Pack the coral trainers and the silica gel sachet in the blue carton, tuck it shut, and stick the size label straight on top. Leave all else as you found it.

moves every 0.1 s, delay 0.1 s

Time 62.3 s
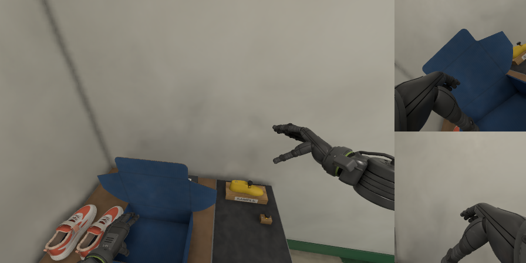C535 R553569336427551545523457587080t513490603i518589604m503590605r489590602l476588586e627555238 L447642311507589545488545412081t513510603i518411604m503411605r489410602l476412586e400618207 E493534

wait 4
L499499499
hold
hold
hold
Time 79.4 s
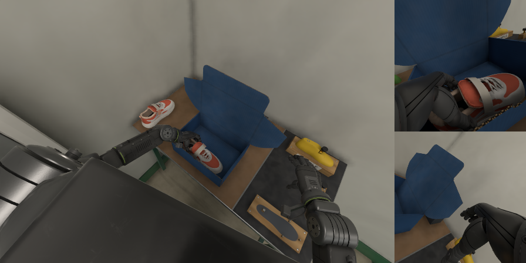C558 R576634293508589545515454588080t513490603i518589604m503590605r489590602l476588586e560618180 L495681342532591472433500426062t514501604i518427605m504425605r490424602l477426591e421614285 E525557

Lt499510499i500481498m500486500r500489500l500486494
Li500485498r500489500l500490495
Lt500503499i500494499
Li500501501
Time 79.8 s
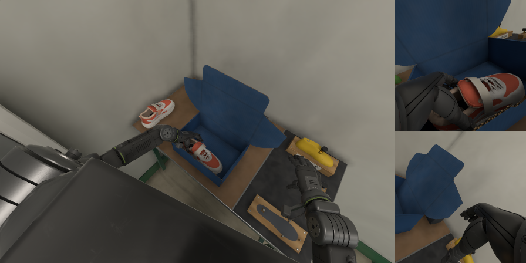C558 R576634293508589545515454588080t513490603i518589604m503590605r489590602l476588586e560618180 L495681342531591472433500426081t513510603i518409603m504411605r489411602l476412586e421614285 E525557

Lr500499500
L499494500
L498485501
L495472503
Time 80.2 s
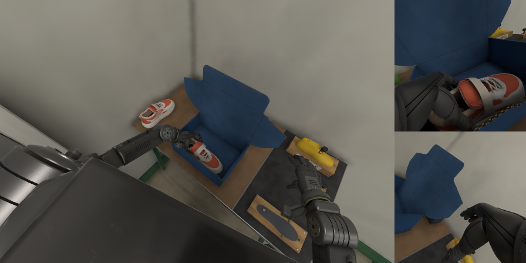C558 R576634293508589545515454588080t513490603i518589604m503590605r489590602l476588586e560618180 L495680342532591472433500426081t513510603i518412605m504411605r489410602l476412586e421614285 E525557

L492459505
L489451508500498500500
L485449510500497500500
L481458514500492500500
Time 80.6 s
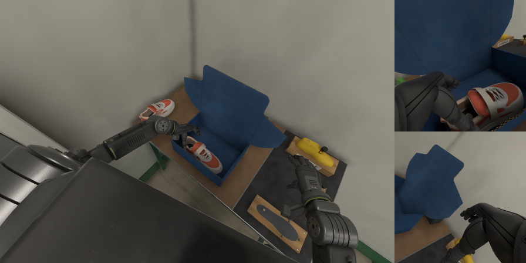C558 R576634293508589545515454588080t513490603i518589604m503590605r489590602l476588586e560618180 L492667344531591472434500425081t513510603i518413605m504411605r489410602l476412586e415610286 E525557

L476472518500486499500
L473484522500481499500
L471491523500479499500
L471495522500479500500
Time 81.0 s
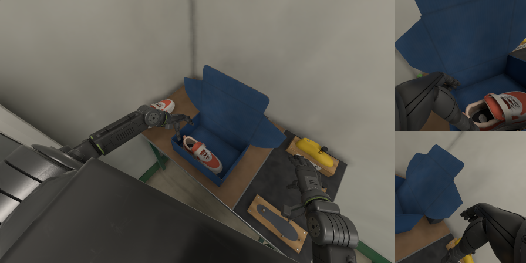C558 R576634293508589545515454588080t513490603i518589604m503590605r489590602l476588586e560618180 L483657352537591479450501413081t513510603i518412605m504411605r489410602l476412586e407604285 E525557

L470497522500479500500
L470498521500478500500
L470500521500478500500
L471501520501478501500
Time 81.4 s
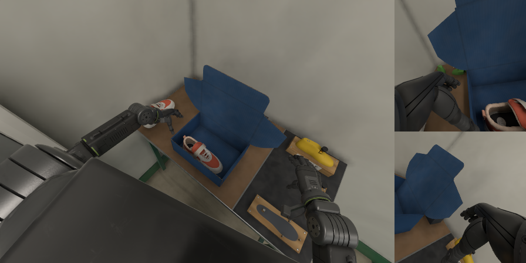C558 R576634293508589545515454588080t513490603i518589604m503590605r489590602l476588586e560618180 L474656359541590488471500404081t513510603i518412605m504411605r489410602l476412586e406604283 E525557

L471502520501479501500
L471503520500478501500
L471504520500478500500
L471505519500478500500
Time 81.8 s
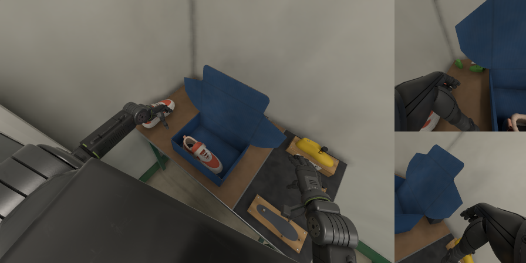C558 R576634293508589545515454588080t513490603i518589604m503590605r489590602l476588586e560618180 L462657368543590500500500400081t513510603i518412605m504411605r489410602l476412586e408608279 E525557

L471506518500478500500
L471507518500478501500
L471507519501478501500
L472508519501478501500
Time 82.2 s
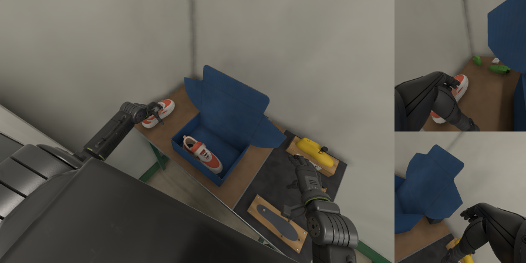C558 R576634293508589545515454588080t513490603i518589604m503590605r489590602l476588586e560618180 L453659374542590509522500403081t513510603i518412605m504411605r489410602l476412586e412611278 E525557

L473509518500478500500
L474510518500478500500
L474510518500478501500
L474510518500478501500
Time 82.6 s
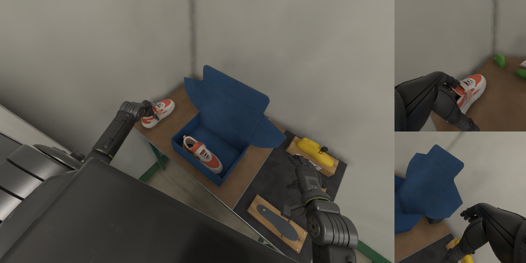C558 R576634293508589545515454588080t513490603i518589604m503590605r489590602l476588586e560618180 L442663383538590521550500413081t513510603i518412605m504411605r489410602l476412586e421616279 E525557

L474510518500478501500
L475511518500478501500
L476511519500479501500
L481509514500483501500
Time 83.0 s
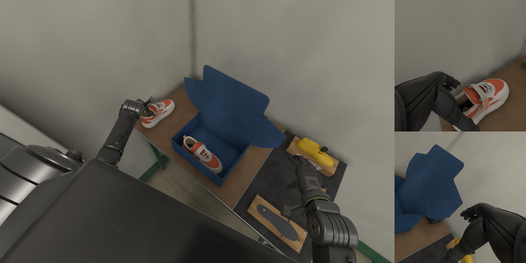C558 R576634293508589545515454588080t513490603i518589604m503590605r489590602l476588586e560618180 L433666389532590529568500427081t513510603i518412605m504411605r489410602l476412586e427617283 E525557

hold
hold
hold
L500499499
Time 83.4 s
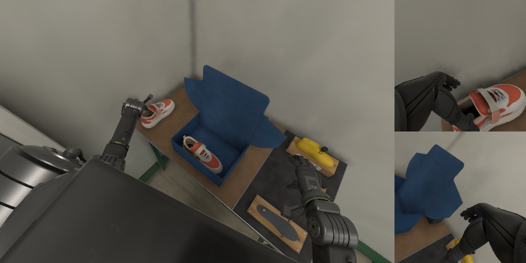C558 R576634293508589545515454588080t513490603i518589604m503590605r489590602l476588586e560618180 L429668392528590532576500435081t513510603i518412605m504411605r489410602l476412586e432617287 E525557

hold
hold
L503508502t500496501i500501500m500501500r500501500l500501501
L506517505t500490502i500505501m500505500r500505500l500503502
L508523507t500491501i500504500
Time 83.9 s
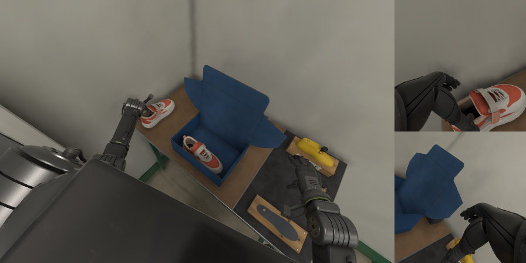C558 R576634293508589545515454588080t513490603i518589604m503590605r489590602l476588586e560618180 L430669392527591532576500435081t513509604i518414605m504411605r489411602l476412586e433617289 E525557

L507524508i500501500m500505500r500504500l500503502
L506522506t500496500i500498499m500505500r500504500l500504502
L504519503t499496500m500505500r500505500
L502515500t500495500i500494498m500505500l500503502
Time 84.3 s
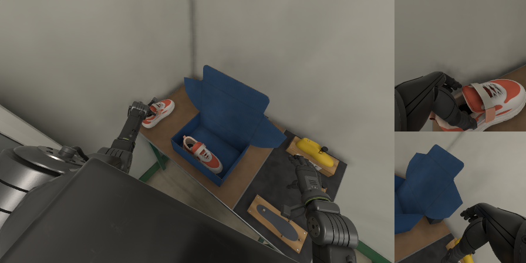C558 R576634293508589545515454588080t513490603i518589604m503590605r489590602l476588586e560618180 L432678395528591532576500435068t513500605i517421607m504418605r490417602l477417588e438615294 E525557

L501512499t500495500i500492498m500505500r500505500l500502501
L500508498t500501500m500505500r500505500l500503501
Lm500505500l500505502
L500501499t500495500i501500500m500501500r500501500l500502501
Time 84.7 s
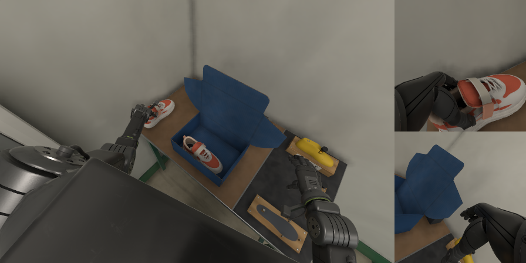C558 R576634293508589545515454588080t513490603i518589604m503590605r489590602l476588586e560618180 L433682395528590533576500435066t513497604i517415606m504423605r490422602l477420590e439615296 E525557

Lt500484500i500506502m500501500
Lt501476498i500510502m500503500r500502500
Lt501478498i499510502m500506500r500503500l500502501
Li500508501m500509499r500504500
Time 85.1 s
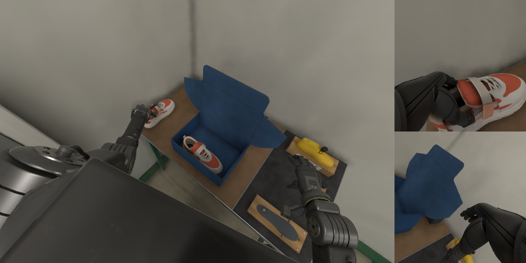C558 R576634293508589545515454588080t513490603i518589604m503590605r489590602l476588586e560618180 L433682395527591532576500435058t514492605i518421607m504422605r490422602l476421590e439615296 E525557

Lt499481497i500506500m500511499r500505500l501503501
L499496499t499480497l501503501
L497487497r500505500
L493475493
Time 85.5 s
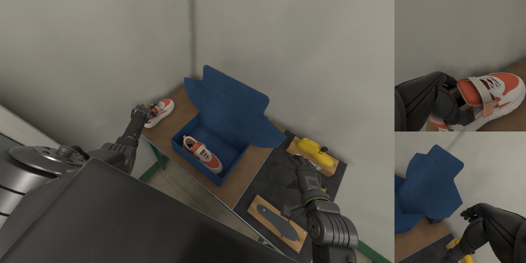C558 R576634293508589545515454588080t513490603i518589604m503590605r489590602l476588586e560618180 L433682395527591532576500435056t514492605i518423607m504423605r489423602l477423591e439615295 E525557

L488463486t498480497l501502501
L485455479e471506468
L484448477501503499500
L488442478501506499500
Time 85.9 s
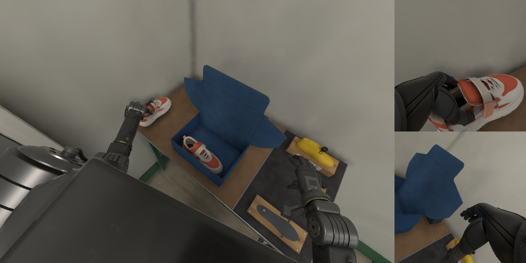C558 R576634293508589545515454588080t513490603i518589604m503590605r489590602l476588586e560618180 L428670390527591532576500435056t515492605i517423607m503424605r489424602l477424591e430617284 E525557

L497439480500510499500
L506442481500514500500
R501500499 L513455481500518500500t497479497r501505500l500502501
L519470480500521500500
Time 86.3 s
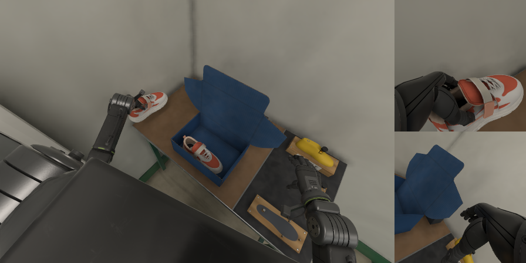C558 R577634293508589545515454588080t513490603i518589604m503590605r489590602l476588586e561618180 L427652384530590530570500429056t515492605i517423607m503424605r489424602l477424591e422616279 E525557

L523483479500522500500
L525490478500523499500
L527494478500523499500e478489489
L528496477500523499500t496479497e479488490
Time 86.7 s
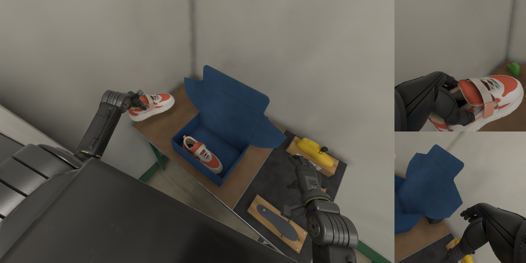C558 R577634293508589545515454588080t513490603i518589604m503590605r489590602l476588586e560618180 L435644376537591520547500412056t514492605i517423607m503424605r489424602l477425592e411612273 E525557

L529497477500523499500e481488492
L530498477500523499500e483489494
L530498478500523499500e484489498
L531497480501523500500e486488502
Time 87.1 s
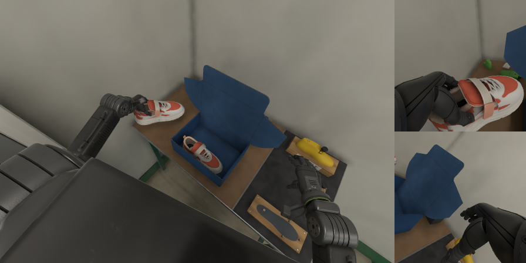C558 R577634293508589545515454588080t513490603i518589604m503590605r489590602l476588586e561618180 L446644368541591509521500402056t513492605i517424607m503424605r489424602l477424591e406608271 E525557

L531498482500523500500
L536498485500523499500
L544499486500523499500
L552499488500522499500
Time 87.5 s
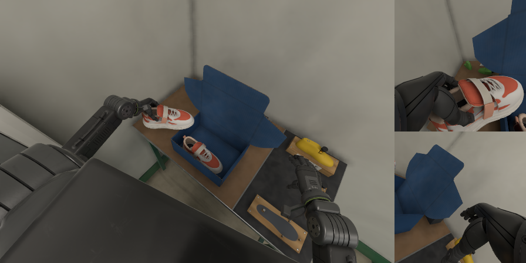C558 R577634293508589545515454588080t513490603i518589604m503590605r489590602l476588586e561618180 L456643363542591499497500400056t513492605i517424607m503424605r489424602l477424591e403605272 E525557

L558500491500522499500
L561500495500522499500
L562501498500522499500
L562501499501522500500
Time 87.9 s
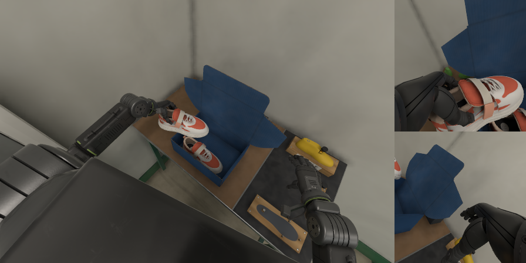C558 R577634293508589545515454588080t513490603i518589604m503590605r489590602l476588586e560618180 L477644359540591486468500405056t513492605i517424607m503424605r489424602l477424591e410607284 E525557

L562500499501522500500l499501500
L563500499501522499500
L563500499501522499500
L555500499500519499500
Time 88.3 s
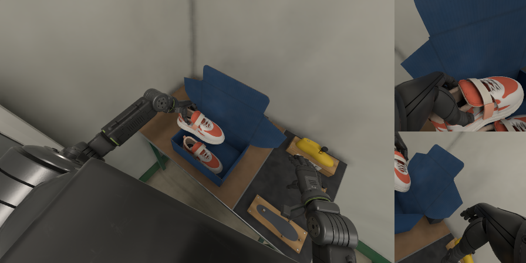C558 R576634293508589545515454588080t513490603i518589604m503590605r489590602l476588586e560618180 L498645359535591477444500417056t512492605i517424607m503424605r489424602l476424591e423609295 E525557

L536498499500513500500
hold
L504498500
L500498499501500499500
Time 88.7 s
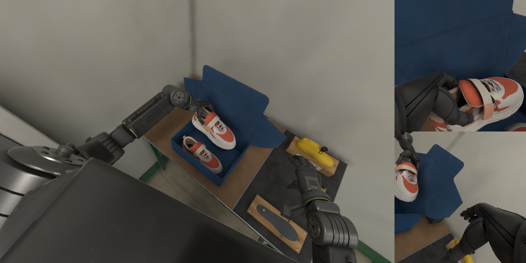C558 R576634293508589545516454588080t513490603i518589604m503590605r489590602l476588586e560618180 L509645358531591471433500426056t512492605i517424607m503424605r489424602l476424591e429609299 E525557

hold
hold
L506514499
L511530498
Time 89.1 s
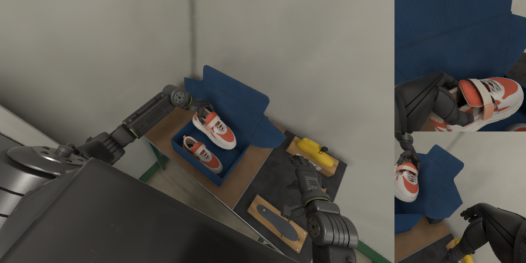C558 R576634293508589545515454588080t513490603i518589604m503590605r489590602l476588586e560618180 L510645359531591472433501426056t512492605i517424607m503424605r489424602l476424591e430610299 E525557

L511541497
L508543498t500479497l499500500
L504542498
L502541499
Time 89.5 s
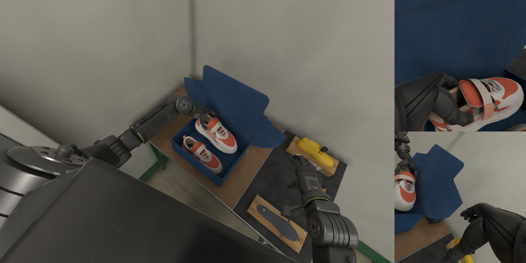C558 R576634293508589545515454588080t513490603i518589604m503590605r489590602l476588586e560618180 L513657358531591472432501426056t512492605i517424607m503424605r489423602l476424591e434612298 E525557

L500539499
L500537499
L500532499
L500528499
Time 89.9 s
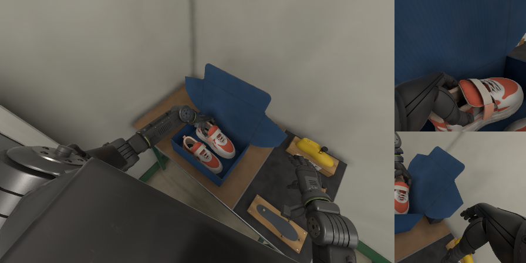C558 R576634293508589545515454588080t513490603i518589604m503590605r489590602l476588586e560618180 L514672358532591472432501426056t512492605i517424607m503424605r489424602l476424591e440614297 E525557

L500521499
L499516499l501500500
hold
L500504500
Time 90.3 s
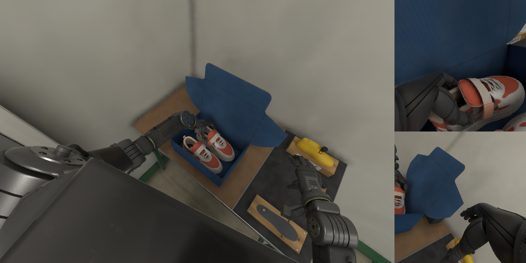C558 R576634293508589545515454588080t513490603i518589604m503590605r489590602l476588586e560618180 L514681358532591472433501426056t512492605i518424607m503424605r489423602l476424591e445615297 E525557

hold
hold
L500499499
hold
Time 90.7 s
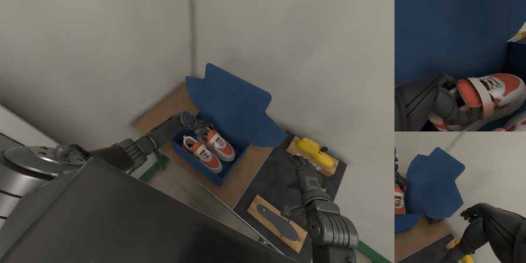C558 R576634293508589545515454588080t513490603i518589604m503590605r489590602l476588586e560618180 L514682359532591472433501426056t513492605i518424607m503424605r489423602l476424591e446615297 E525557

hold
L500500499t500484498i500503501m501507500r500504501
Lt500495500i500501500m500502500r500501500
Lt500501500i500499500m500499500r500499500l500499500
Lt500501500i500499500m500499500l500498500
Lt500502500i500498500m500498500r500498500l500498499
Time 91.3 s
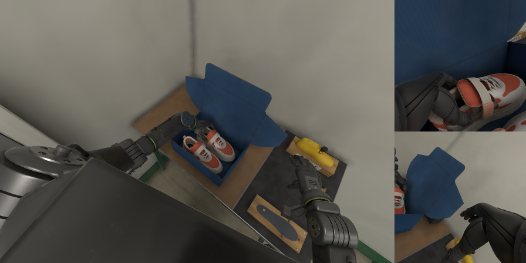C558 R576634293508589545515454588080t513490603i518589604m503590605r489590602l476588586e560618180 L514682358532591472433501426059t513494605i518422607m503423605r489422602l476423591e446615297 E525557

Lt500501500i500498500m500498500r500497500l500498499
Lt499505500i500495499m500494500r500495500l500496498
Lt499508500i500494499m500494500r500497500l501496498
Lt499508499m500494499l501495498
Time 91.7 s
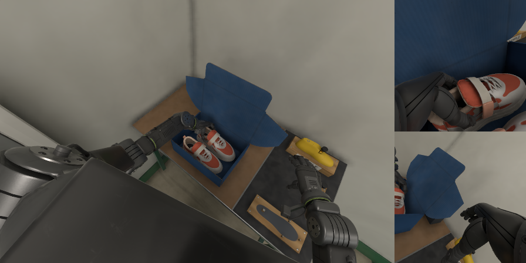C558 R576634293508589545515454588080t513490603i518589604m503590605r489590602l476588586e560618180 L514682358531591472433501426067t513499605i518419606m504420606r489418602l476421590e446615297 E525557

Li500498499m500495499l500495498
L500497499t501500500i500502500l500494497
L498489500i500503500l499498499
L495478500t500498501l500501500
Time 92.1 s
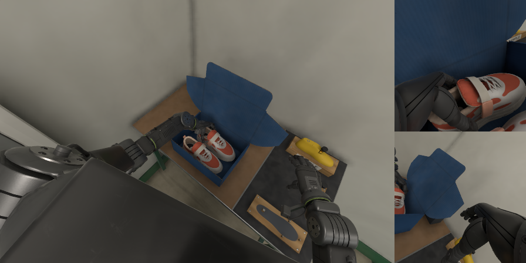C558 R576634293508589545515454588080t513490603i518589604m503590605r489590602l476588586e560618180 L514682358532591472433501426077t512505604i518416606m504416605r489418602l477416588e445615297 E525557

L490465500t500499500m499500500
L486454500
L483447500m500503501
L483443499500500499500m500503500
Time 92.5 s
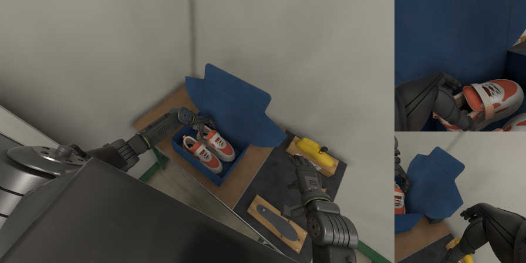C558 R576634293508589545515454588080t513490603i518589604m503590605r489590602l476588586e560618180 L511671359531591473433501426074t513503604i518418606m503415605r489418602l478420590e438614296 E525557

L484441497502499499500
L486438496504498498500m500502500
L487437495505498497500
L488435495505498497500
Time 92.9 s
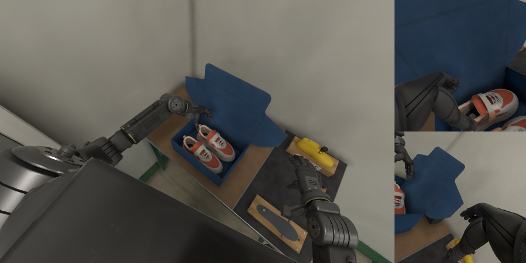C558 R576634293508589545515454588080t513490603i518589604m503590605r489590602l476588586e560618180 L505648358533591477434505425072t513503604i518418606m503418605r489418602l478420590e424609296 E525557

L487436496505498497500
L486436496506497497500
L485437496507497497500
L484437496507497497500e481485502
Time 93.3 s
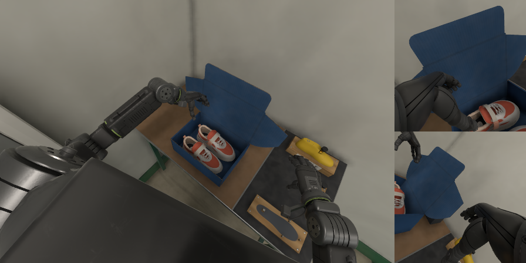C558 R576634293508589545515454588080t513490603i518589604m503590605r489590602l476588586e560618180 L501629358536592483437511423072t513503604i518418606m503418605r489418602l478420590e418605296 E525557

L483437497507497496500
L482437498507497496500
L480437499508497496500
L478438499508497496500
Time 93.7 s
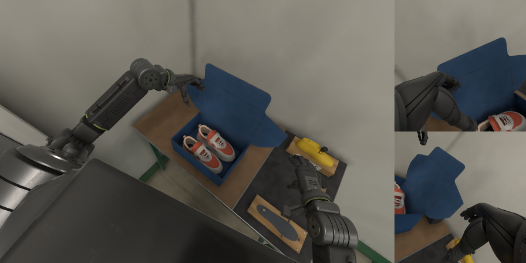C558 R576634293508589545515454588080t513490603i518589604m503590605r489590602l476588586e560618180 L495604357541591495441522422072t513503604i518418606m503418605r489418602l478420590e409598298 E525557

L476440500509496496500
L474441501509496496500
L471443502510495496500
L468444504511495495500e487488496
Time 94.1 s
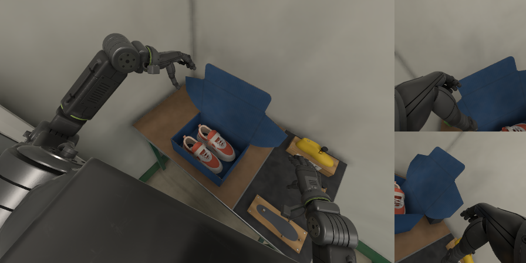C558 R576634293508589545515454588080t513490603i518589604m503590605r489590602l476588586e560618180 L486583358545589506446533422072t513503604i518418606m503418605r489418602l478420590e403591298 E525557

L464448506512495494500
L459453508513494494500
L453462511514493494500
L448470514515493494500
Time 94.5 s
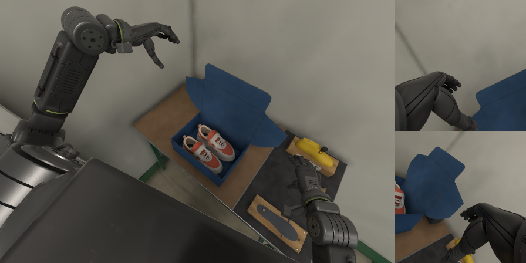C558 R577634293508589545515454588080t513490603i518589604m503590605r489590602l476588586e560618180 L473566361550584522454548425072t513503604i518418606m503418605r489418602l478420590e399590295 E525557

L444482518516493493500
L442494520516493493500
L441507522515492494500
L445515522514492495500
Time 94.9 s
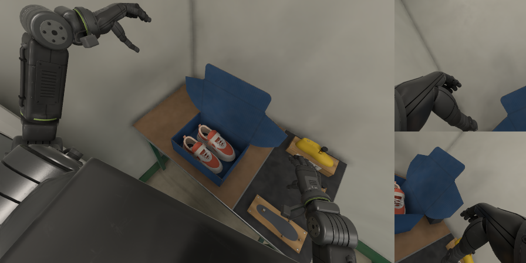C558 R577634293508589545515454588080t513490603i518589604m503590605r489590602l476588586e561618180 L457559367554575539463562431072t513503604i518418606m503418605r489418602l478420590e401595289 E525557

L462514515
L481509507505497498500
hold
hold
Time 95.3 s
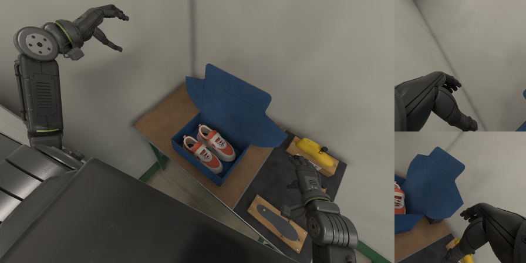C558 R577634293508589545515454588080t513490603i518589604m503590605r489590602l476588586e561618180 L442563373554566551471572437072t513503604i518418606m503419605r489418602l478420590e404602284 E525557

hold
hold
L500499499 B500504494
B501510485
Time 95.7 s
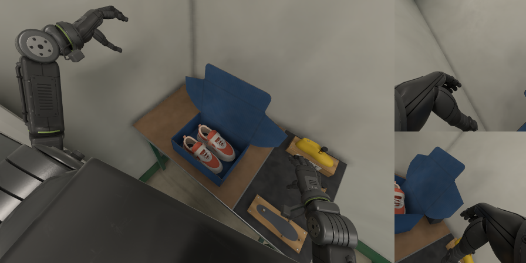C558 R577634293508589545515454588080t513490603i518589604m503590605r489590602l476588586e560618180 L442563374554566552471573438072t513503604i518418606m503419605r489418602l478420590e404602284 E525557

B503517474
B504523463
B504530453
B505535444
